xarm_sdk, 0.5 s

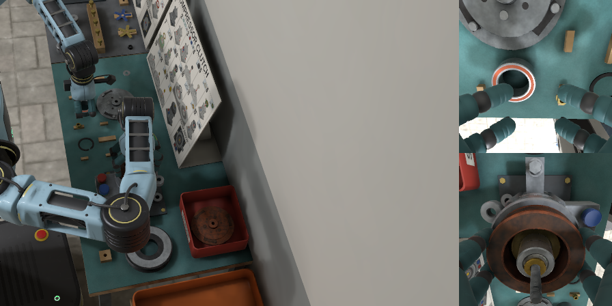R 401 -112 154, 0 0 -100, -100 9 0, 79, tips 19 -47 131, 19 48 131, -19 48 132, -19 -48 131. L 329 178 44, -4 1 -100, -9 -100 0, 36, tips 18 26 111, 19 -27 111, -19 -27 111, -19 26 111. Base. Camera 135 -960 1553, 30 48 -82, 93 -35 13
right.set_servo_cartesian([401.2, -112.4, 153.9, 179.7, 0.0, -95.0])
right.set_gripper_position(604)
right.move_thumb(19.2, -47.2, 131.0)
right.move_index(18.6, 48.3, 131.3)
right.move_middle(-18.6, 48.3, 131.5)
right.move_ring(-18.6, -47.7, 131.2)
left.set_servo_cartesian([329.1, 177.8, 44.1, -179.8, 2.4, -5.0])
left.set_gripper_position(278)
left.move_thumb(18.5, 26.1, 110.8)
left.move_index(18.6, -26.6, 111.2)
left.move_middle(-18.6, -26.7, 111.0)
left.move_ring(-18.6, 26.4, 111.1)
base.move(0.0, 0.0, 0.0)

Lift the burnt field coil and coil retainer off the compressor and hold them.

right.set_servo_cartesian([400.7, -112.5, 154.3, 179.8, 0.0, -95.0])
right.set_gripper_position(492)
right.move_thumb(18.7, -10.4, 124.5)
right.move_index(18.6, -7.7, 115.3)
right.move_middle(-18.6, -6.7, 116.5)
right.move_ring(-18.6, 7.4, 115.1)
left.set_servo_cartesian([297.2, 97.7, 23.5, -180.1, 10.9, -5.1])
left.set_gripper_position(279)
left.move_thumb(18.5, 26.2, 110.8)
left.move_index(18.6, -26.5, 110.9)
left.move_middle(-18.6, -27.0, 110.8)
left.move_ring(-18.6, 26.2, 110.7)
base.move(-0.1, 0.1, 0.0)
